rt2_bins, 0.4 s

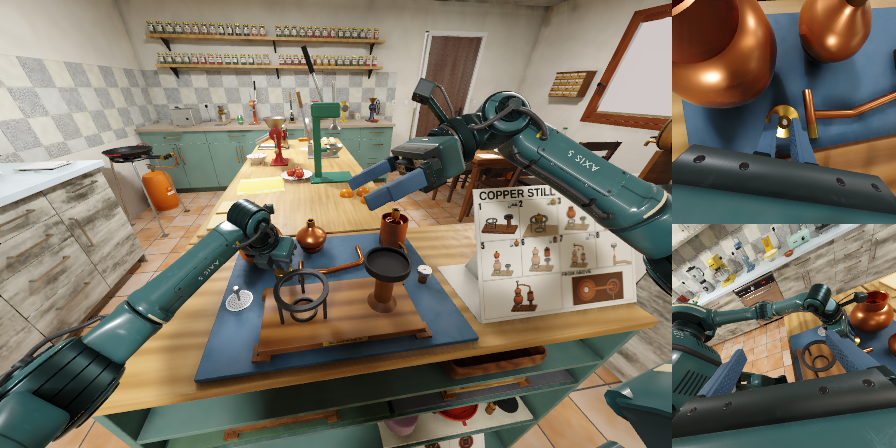R 403 -154 330, 7 91 -41, 97 -16 -18, 110. L 596 -19 57, 37 -21 -91, -48 -88 1, 17. Base. Head -17 31. Camera 115 -26 458, 82 -24 -51, -28 -96 0

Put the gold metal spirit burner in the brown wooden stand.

0 128 128 128 128 128 128 0 125 128 158 127 128 122 254 128 128 128 128 128
